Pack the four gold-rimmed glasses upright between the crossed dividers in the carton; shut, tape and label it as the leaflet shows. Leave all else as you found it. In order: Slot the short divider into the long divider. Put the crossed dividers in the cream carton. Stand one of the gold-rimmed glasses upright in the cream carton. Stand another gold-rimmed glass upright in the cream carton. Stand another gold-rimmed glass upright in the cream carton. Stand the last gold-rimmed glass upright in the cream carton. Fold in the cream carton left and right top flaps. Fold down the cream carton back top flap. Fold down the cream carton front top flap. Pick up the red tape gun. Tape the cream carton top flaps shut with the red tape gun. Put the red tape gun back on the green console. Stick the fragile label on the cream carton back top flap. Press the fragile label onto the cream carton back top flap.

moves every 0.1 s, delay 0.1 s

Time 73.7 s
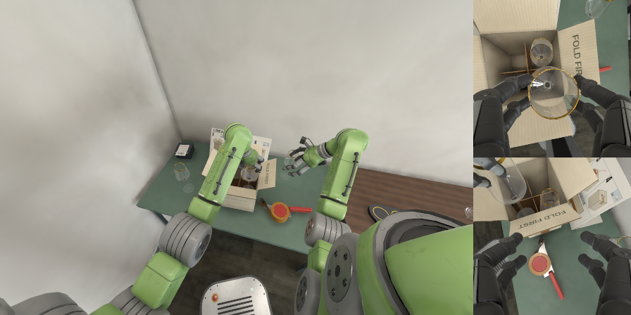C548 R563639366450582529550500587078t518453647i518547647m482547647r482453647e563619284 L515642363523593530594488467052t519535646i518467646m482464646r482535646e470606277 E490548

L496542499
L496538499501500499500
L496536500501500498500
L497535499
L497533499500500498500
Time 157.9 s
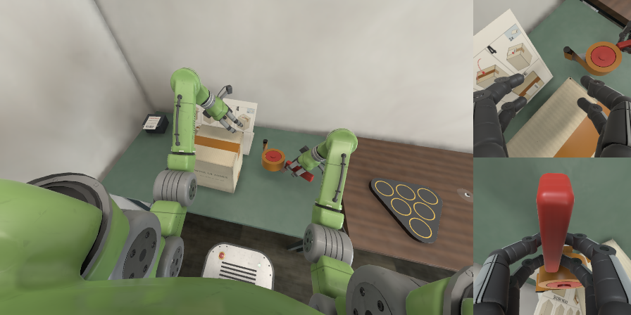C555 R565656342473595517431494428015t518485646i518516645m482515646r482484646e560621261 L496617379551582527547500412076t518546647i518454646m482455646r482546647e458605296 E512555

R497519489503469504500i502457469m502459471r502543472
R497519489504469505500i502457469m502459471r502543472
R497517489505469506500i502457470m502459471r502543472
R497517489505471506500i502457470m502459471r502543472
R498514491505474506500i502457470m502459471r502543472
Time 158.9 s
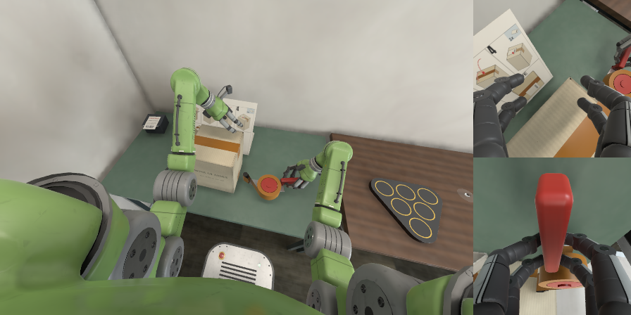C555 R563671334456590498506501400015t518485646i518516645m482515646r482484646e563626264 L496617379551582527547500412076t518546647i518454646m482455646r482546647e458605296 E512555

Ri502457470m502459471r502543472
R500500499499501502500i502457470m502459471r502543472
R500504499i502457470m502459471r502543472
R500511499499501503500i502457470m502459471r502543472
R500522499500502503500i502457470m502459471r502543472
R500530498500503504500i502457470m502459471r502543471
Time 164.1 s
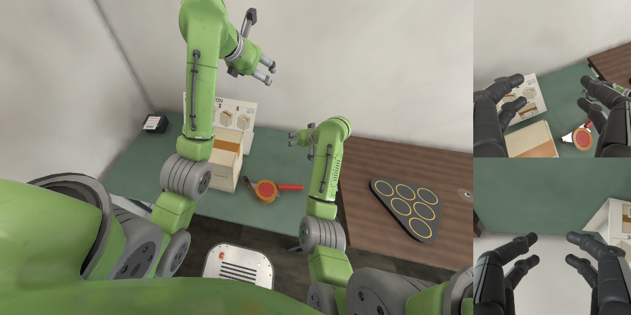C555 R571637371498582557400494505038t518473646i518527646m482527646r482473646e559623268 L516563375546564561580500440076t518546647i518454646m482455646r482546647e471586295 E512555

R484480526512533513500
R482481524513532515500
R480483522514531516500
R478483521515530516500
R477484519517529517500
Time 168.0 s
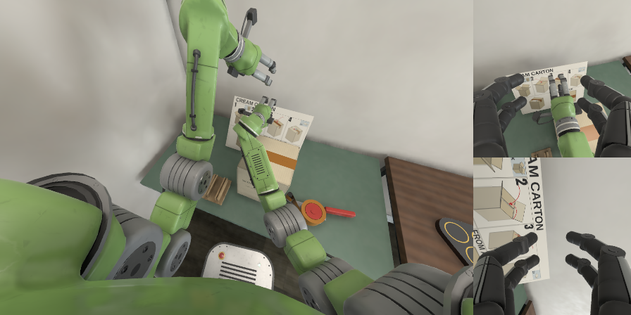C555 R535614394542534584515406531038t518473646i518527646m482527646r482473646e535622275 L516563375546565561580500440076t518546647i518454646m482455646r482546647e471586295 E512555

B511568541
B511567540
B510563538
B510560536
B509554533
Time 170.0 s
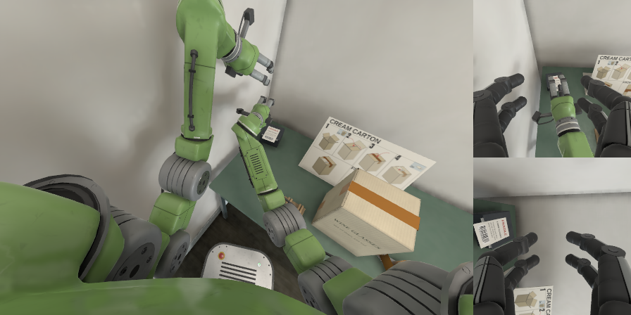C555 R531614395539534585514406531038t518473646i518527646m482527646r482473646e534622276 L512563375544564562582500442076t518546647i518454646m482455646r482546647e470586294 E510555

E388500
E389500
E410500
hold
hold
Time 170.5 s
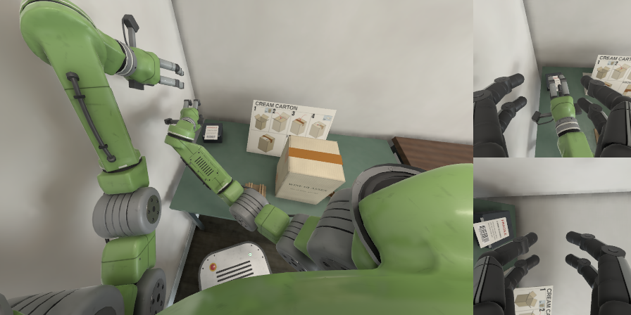C555 R443614387490534593496406534038t518473646i518527646m482527646r482473646e507622287 L437563361506564576600500493076t518546647i518454646m482455646r482546647e442586269 E479555

hold
hold
hold
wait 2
R502505500t500501500i500499500m500499500r500501500
R503513500t500504499i500494499m500494499r500506499
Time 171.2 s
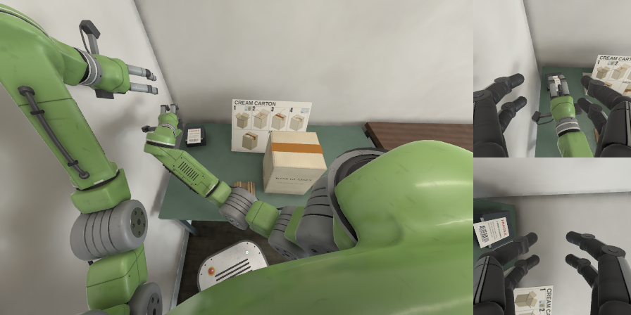C555 R434614384484534593494406534038t518473646i518527646m482527646r482473646e504622287 L430563357501564576600500498076t518546647i518454646m482455646r482546647e440586266 E476555

R505526501t500501500i500499500m500499500r500501500
R506536501500501500500
R507548502
R507554503
R508558503
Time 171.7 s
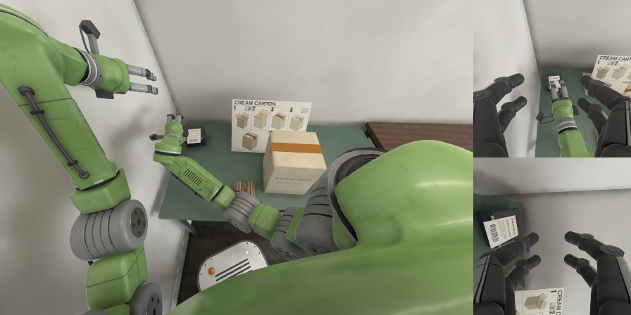C555 R436629385485534593494406534035t518475646i518525646m482526646r482475646e507627286 L430563357501564576600500498076t518546647i518454646m482455646r482546647e440586266 E476555

R508556502500501501500
R507551502
R506544501
R505532501
R503519500
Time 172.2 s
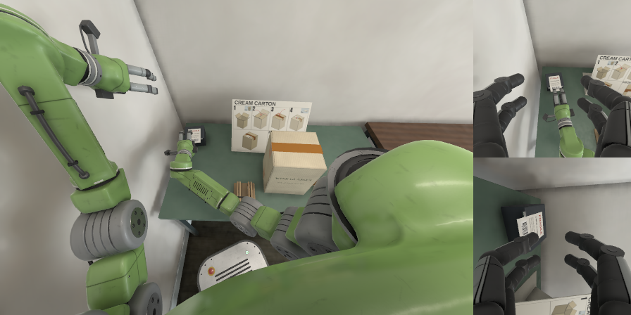C555 R439658386486534593495406534035t518474646i518526646m482526646r482474646e512634284 L430563357501564576600500498076t518546647i518454646m482455646r482546647e440586266 E476555

R502507500
hold
hold
hold
R500506503
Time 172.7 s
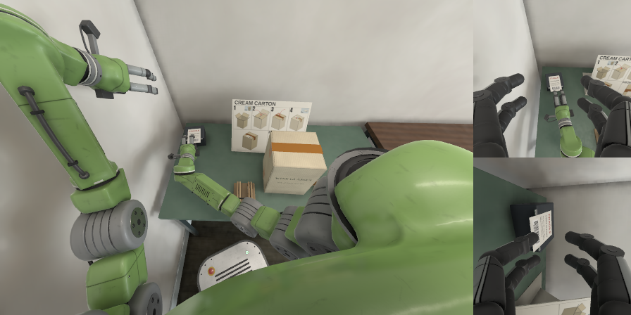C555 R440661387486534593495406534035t518474646i518526646m482526646r482474646e512634284 L430563357501564576600500498076t518546647i518454646m482455646r482546647e440586266 E476555

R500514508501501499500
R500523513
R500528516
R500525519
R499517520
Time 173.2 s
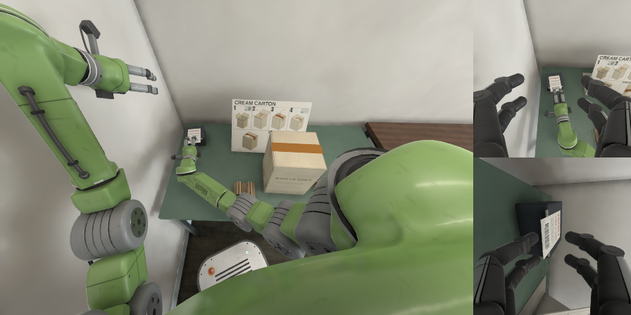C555 R440672393487534593495406533035t518474646i518526646m482526646r482474646e508633288 L430563357501564576600500498076t518546647i518454646m482455646r482546647e440586266 E476555

R498508517
R499503514
R500500508
hold
R501499499
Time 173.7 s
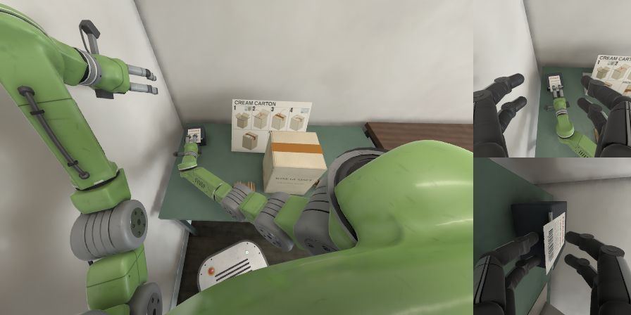C555 R439675400487534593495406533035t518474646i518526646m482526646r482474646e504630294 L430563356501564576600500498076t518546647i518454646m482455646r482546647e440586266 E476555

hold
Rt500502500i500498500m500498500r500502500 Lt500498499i500503500m500503500r500497500
Rt500505500i500496500m500496500r500504500 Lt500492499i500509500m500509500r500492500
Ri500496500m500496500r500504500 Lt500489500i500512500m500513500r500488500
Rt500505500i500496500m500496500r500504500 Lt500488500i500512500m500512500r500488500
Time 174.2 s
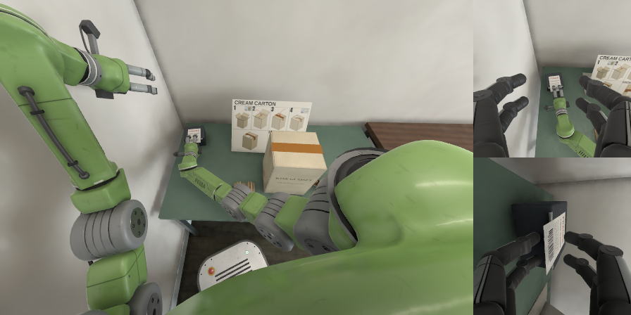C555 R439675400487534593495406533030t518478646i518523646m482524646r482477646e504630294 L430563357501564576600500498067t518541646i518459646m482459646r482542647e440586266 E476555

Rt500504500i500496500m500496500r500504500 Lt500488500i500512500m500512500r500488500
Rt500504500i500496500m500496500r500504500 Lt500488500i500512500m500512500r500488500
Rt500504500i500496500m500496500r500504500 Lt500488500i500512500m500512500r500488500
Rt500504500i500496500m500496500r500504500 Lt500499500i500502500m500502500r500497500
Rt500504500i500496500m500496500r500504500 Lt500495499i500508498m500507498r500492498
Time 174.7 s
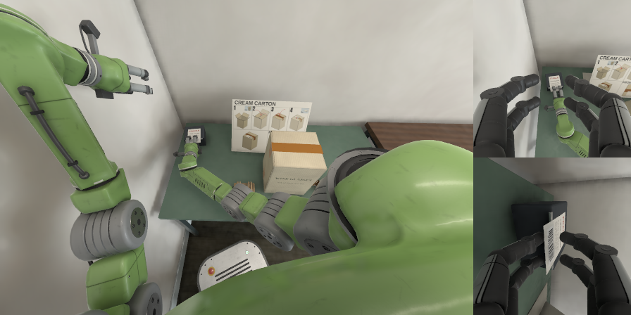C555 R439675400487534593495406533018t518484646i518518646m482518646r482482646e504630294 L430563357501564576600500498030t518523647i518476646m482477646r482524647e440586266 E476555

Rt500504500i500496500m500496500r500504500 Lt500496500i500503500m500503500r500496500
Rt500504500i500496500m500496500r500504500 Lt500497499i500504499m500504499r500496499
Rt500504500i500496500m500496500r500504500 Lt500494498i500508498m500509498r500491497
Rt500504500i500496500m500496500r500504500 Lt500501501i500499501m500499501r500501501
Rt500504500i500496500m500496500r500504500 Lt500497500i500504500m500503500r500496500
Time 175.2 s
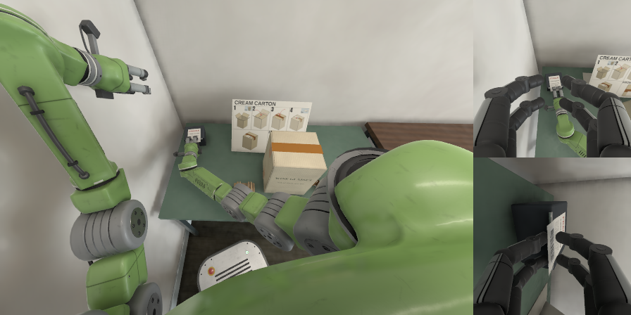C555 R439675400487534593495406533006t518490646i518512646m482512646r482488646e504630294 L430563357501564576600500498019t518518645i518483645m482484645r482517645e440586266 E476555

Rt500504500i500496500m500496500r500504500 Lt500502502i500498502m500497502r500503502
Rt500504500i500496500m500496500r500504500 Lt500498499i500503499m500503499r500497499
R501498498i500495500m500496500r500504500 Lt500501501i500498501m500498501r500502501
R501496494t500499500i500501500m500495500r500504500 L500499498
R502492488t500504497i500494497m500495497r500505497 L499500498
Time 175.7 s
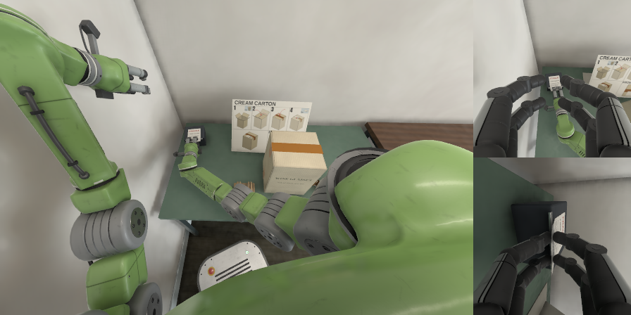C555 R439675400487534593495406533000t518494647i518508647m482508647r482493647e504630294 L430563357501564576600500498020t518518646i518483646m482483646r482517646e440586266 E476555

R503486481t500509495i500488494m500489494r500510494
R504479478t500512494i500483492m500485492r500515492
R504471476i500484492r500513493
R504464477500500500500r500513494
R504462478
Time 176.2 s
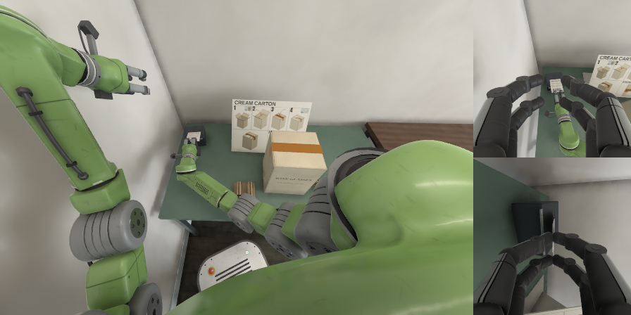C555 R440665390487534593495406534000t518496646i518507646m482506646r482494645e509634287 L429563356501564576600500498022t518519647i518481647m482481647r482519647e440586266 E476555

R503463480500499500500
R502467483500490500500
R502468486500480499500
R502468488501473499500
R501465489501470499500
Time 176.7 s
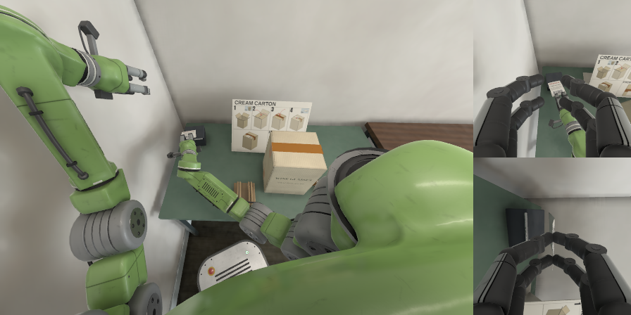C555 R441648381470535589488406533000t518496646i518507646m482506646r482494645e519635280 L429563356501564576600500498022t518519647i518481647m482481647r482519647e440586266 E476555

R500466491501468498500
R498467493501467498500
R497469494501467499500
R497471495501468499500
R497473495500467498500 L500499499
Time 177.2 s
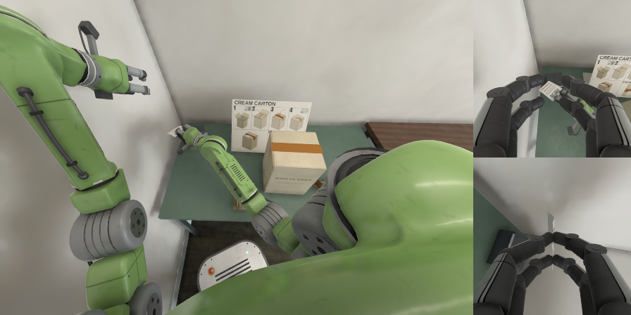C555 R438630376426536557469407518000t518496646i518507646m482506646r482494645e528631281 L429563357501564576600500498022t518519647i518481647m482481647r482519647e440586266 E476555

R497475496499467498500
R498475497499466498500
R498476497499466498500
R499477498499467497500
R499478498499467497500
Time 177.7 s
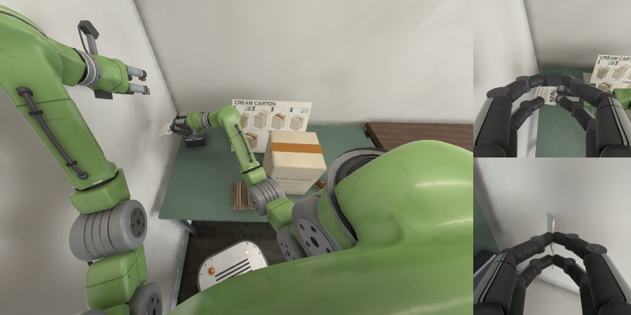C555 R436618372408539507461408498000t518496646i518507646m482506646r482494645e524620302 L429563356501564576600500498022t518519647i518481647m482481647r482519647e440586266 E476555

R500478497498467497500
R500477496498468496500
R500476496498469496500
R499475494498471497500
R500479494499478498500
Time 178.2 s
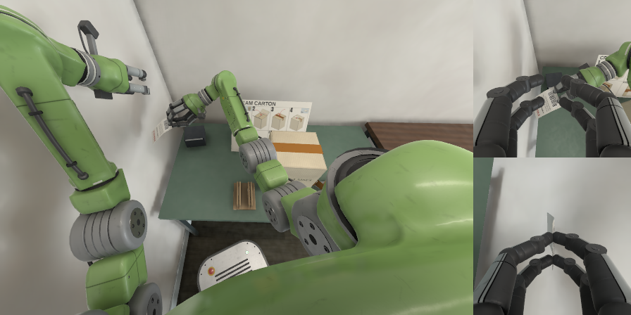C555 R436608369418542461462409480000t518496646i518507646m482506646r482494645e517601322 L429563356501564576600500498022t518519647i518481647m482481647r482519647e440586265 E476555

R500485494500486498500
R501492496500493499500
hold
hold
hold
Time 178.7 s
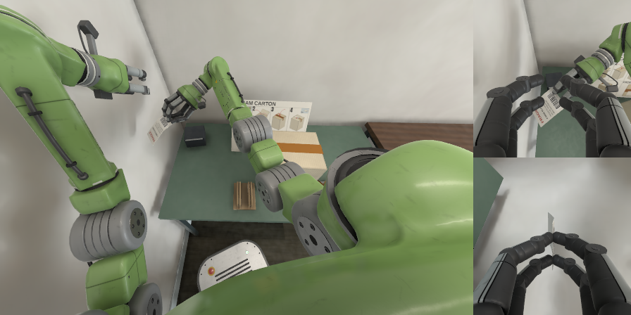C555 R436603368427543447465410474000t518496646i518507646m482506646r482494645e512586331 L429563356501564576600500498022t518519647i518481647m482481647r482519647e440586265 E476555

hold
hold
R500500498i500484492m500486493r500512495
R500500498
R500500498
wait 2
B499499497
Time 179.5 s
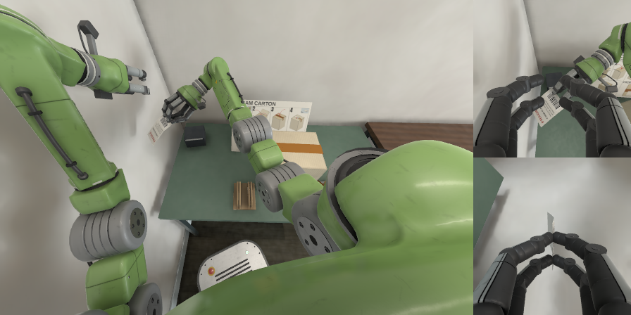C555 R436603368427543447465410474000t518496646i518507646m482506646r482494646e512586330 L429563356501564576600500498022t518519647i518481647m482481647r482519647e440586265 E476555

B494496488
B488492475
B481488461
B476485449
B470482439
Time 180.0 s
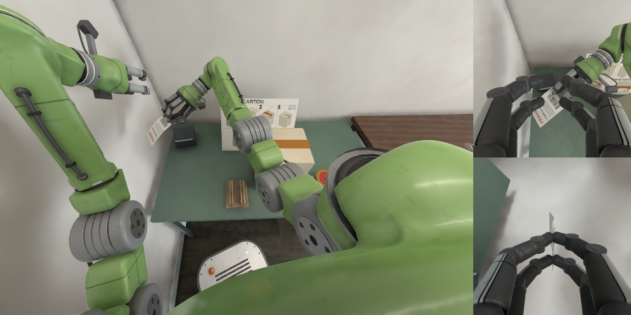C555 R437604367427543447465410474000t518496646i518507646m482506646r482494646e514587329 L430563356501564576600500498022t518519647i518481647m482481647r482519647e441586264 E476555

B466480430
B463478424
B461478421
B461477420
B462478421
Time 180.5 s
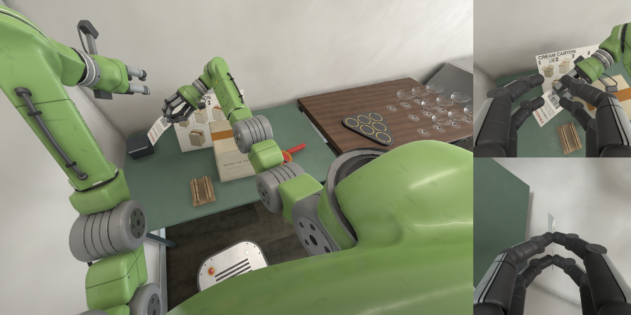C555 R436604367427543447465410475000t518496646i518507646m482506646r482494646e507586331 L429563356501565576600500498022t518519647i518481647m482481647r482519647e437586264 E476555

B464479424
B466481430
B470483439
R498499498500500499500 B476485450
B482488462
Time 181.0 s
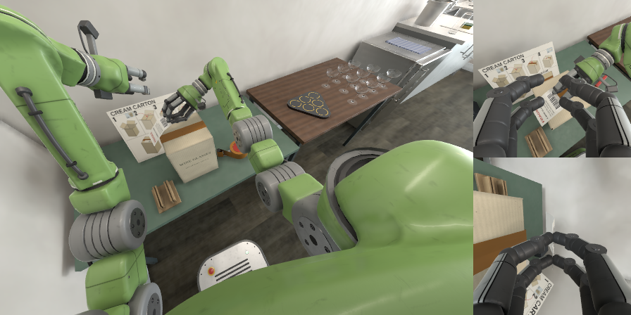C555 R436603368427543447465410475000t518496646i518507646m482506646r482494646e508586331 L429563356501565576600501498022t518519647i518481647m482481647r482519647e437586265 E476555

R497500499 B488492475
B495497488
hold
hold
hold
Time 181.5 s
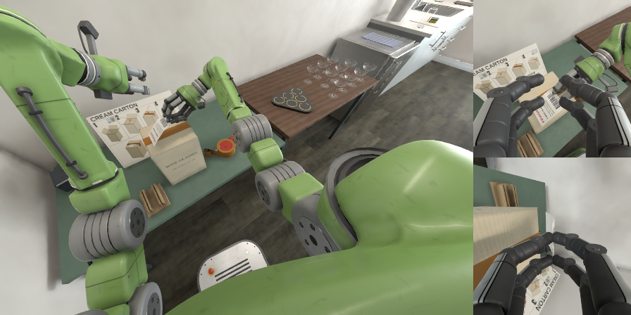C555 R436604368427544447465410475000t518496646i518507646m482506646r482494646e512586331 L429563356501565576600500498022t518519647i518481647m482481647r482519647e439586266 E476555

hold
hold
hold
hold
hold
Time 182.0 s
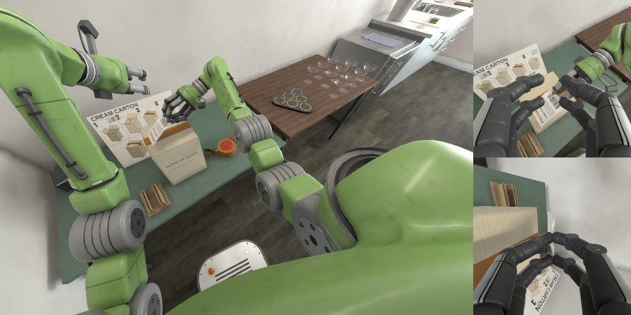C555 R436603368427544447465410475000t518496646i518507646m482506646r482494646e512586331 L429563356501564576600500498022t518519647i518481647m482481647r482519647e440586265 E476555

hold
hold
L498506498499504500500
L493515497498508500500
L485531496497516500500
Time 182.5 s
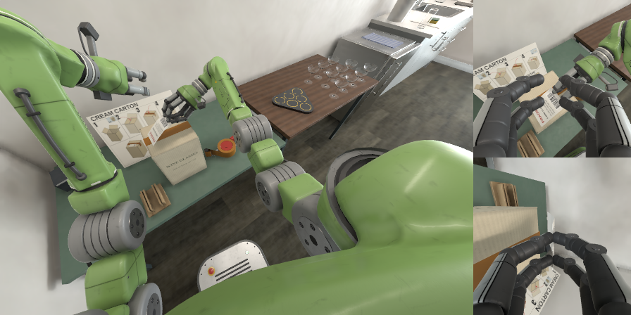C555 R436603368427544447465410475000t518496646i518507646m482506646r482494646e512586330 L429565356504565576600500495022t518519647i518481647m482481647r482519647e439586265 E476555

L478543495497523500500
L473554495498529500500
L471558495501532499500
L472558495503531498500
L476551495505527497500
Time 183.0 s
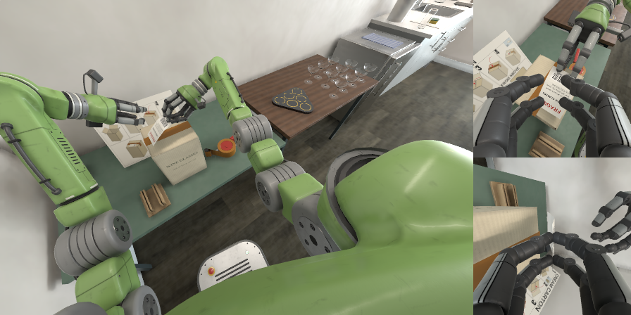C555 R436603368428544447464410475000t518496646i518507646m482506646r482494646e512586330 L416593354540566563585499447022t518519647i518481647m482481647r482519647e426595261 E476555

L483537496505520498500
L490524497504513498500
L496511498
L499503498500502500500
hold
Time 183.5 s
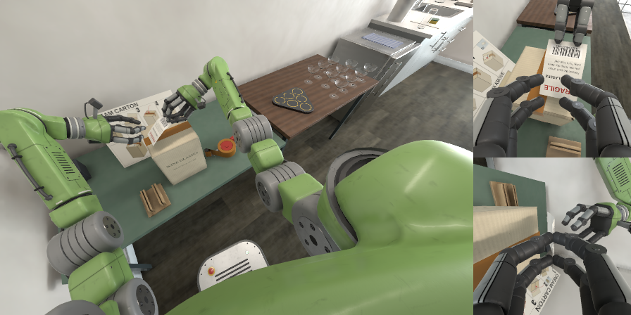C555 R436603368428544447464410475000t518496646i518507646m482506646r482494646e513586330 L411604352555561557572500431022t518519647i518481647m482481647r482519647e421598261 E476555

hold
R499506497
R497513496501499499500
R496519495503499497500
R497521495504499495500 L502500500
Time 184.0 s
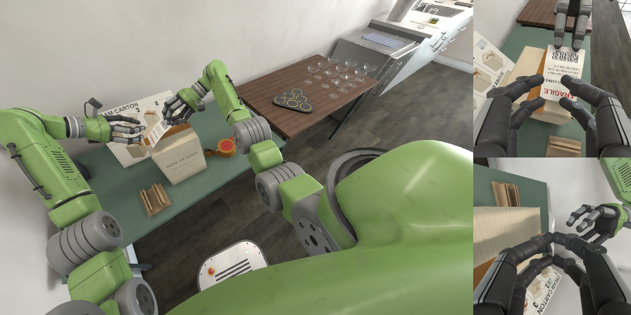C555 R435607367428545446464411474000t518496646i518507646m482506646r482494646e512587330 L411604352555562557572500431022t518519647i518481647m482481647r482519647e420598262 E476555

R500521497506499492500 L505505502
R504517500509499488500 L510511504
R506513502512500485500t500509496i500483491r500511495 L515517507500499500500
R506512502513500483500 L519522509
R505511501514500483500 L520524510
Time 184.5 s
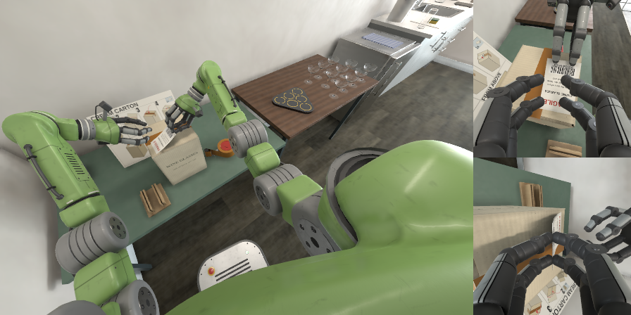C555 R436617367439565454448424461000t518495646i518507646m482506646r482494646e509589328 L416609355554562557572500431022t518519647i518481647m482481647r482519647e422601262 E476555

R503510500513500483500 L520524509
R502509500510500486500 L517523508500499501500
R502506500508500490500 L514522506
L508516503
R502500499502500498500 L504512501
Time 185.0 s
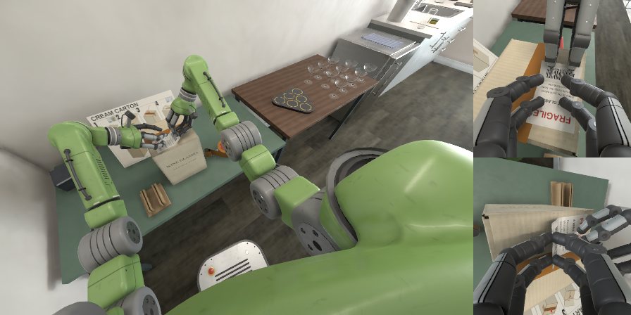C555 R438622368457584468433446449000t518495646i518506646m482506646r482494646e504588325 L424622360553562557573500432022t518519647i518481647m482481647r482519647e428609261 E476555

L501507500
L501506499
L500507499
hold
hold
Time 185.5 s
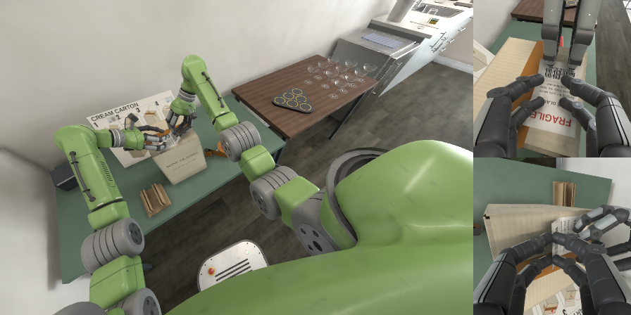C555 R438623369458585468432447448000t518495646i518506646m482506646r482494646e503588325 L424623360554562558573500432022t518519647i518481647m482481647r482519646e428609262 E476555

R501500500
hold
Lr500501501
hold
hold
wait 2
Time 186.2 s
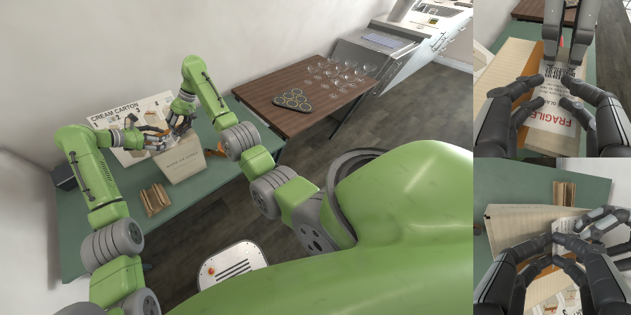C555 R437623369458585468433447448000t518495646i518506646m482506646r482494646e503588325 L424623360554562558573500432022t518519647i518481647m482481647r482519646e428609262 E476555

Rr500511495 Lr500501502
Rt500506497i500490495m500491495r500507497 L500506499
Rt500501499i500498499m500498499r500501499
Rt500498500i500502500m500502500r500498500
Rt500497500i500503500m500503500r500497500
Rt500496500i500504500m500503500r500497500
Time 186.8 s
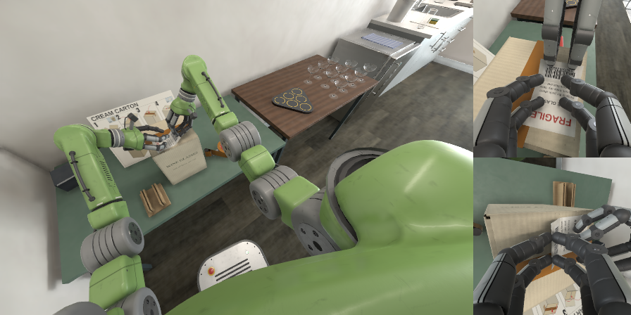C555 R437623369458585468433447449000t518493646i518508646m482507646r482492646e503588325 L424623360554562558573500432022t518519647i518481647m482481647r482519647e428609262 E476555

Ri500504500m500503500r500497500 Lr500502502
Rt500492500i500507500m500506500r500493500
Rt500486500i500512501m500512501r500487500
R501499500t500483500i500512501m500513501r500483500 Lr500502501
Rt500486500i500508501r500484500
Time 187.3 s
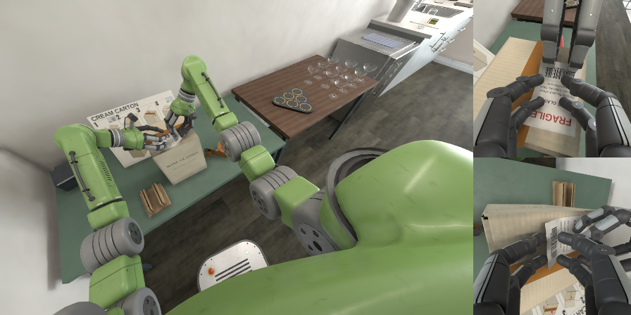C555 R437623369458585468433447449020t518482646i518518646m482516646r482484646e503588325 L424623360554562558573500432022t518519647i518481647m482481647r482519647e428609262 E476555

Rt500497500r500493500 Lr500502501
Rt500503500r500501500
Rr500504500 Lr500503501
Rr500504500
R501500500
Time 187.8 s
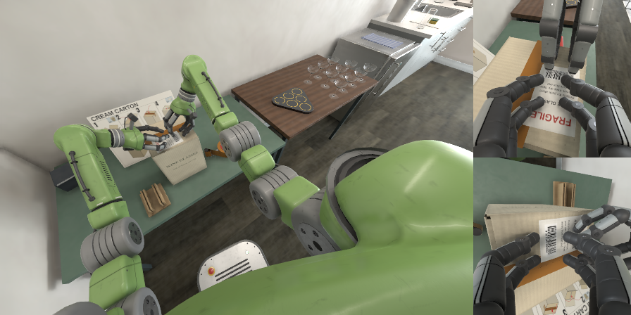C555 R437623369458585468433447448030t518477646i518523647m482523647r482475646e503588325 L424623360554562558573500432022t518519647i518481647m482481647r482519646e428609262 E476555

R504500501
R506499503 Lr500503502
R505499502
hold
hold
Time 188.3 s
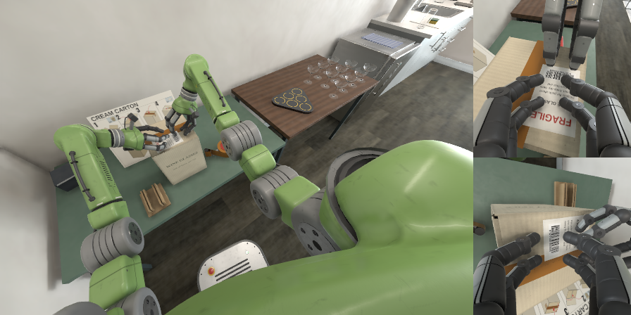C555 R439622370458585468433447448030t518477646i518523647m482523647r482477646e504588326 L424623360554562558573500432022t518519647i518481647m482481647r482519646e428609262 E476555

hold
R506498504
R514497509
R525496516498502503500
R533496521496505507500
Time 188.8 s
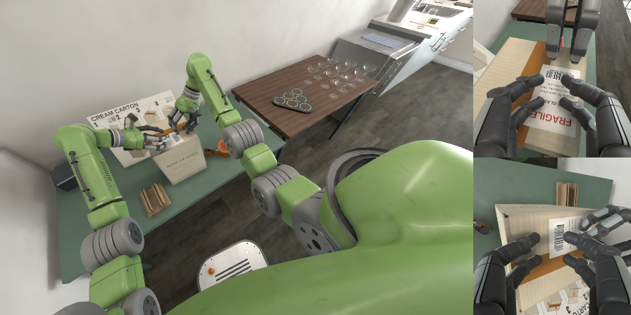C555 R443622372458585468433447449030t518477646i518523647m482523647r482477646e505587326 L424623360554562558573500432022t518519647i518481647m482481647r482519646e428609262 E476555

R537499524493510513500
R536504523490514518500
R530513519489513518500
R522523513491509514500 L501506500
R511533507495505508500 L504506503500500500500r500504502
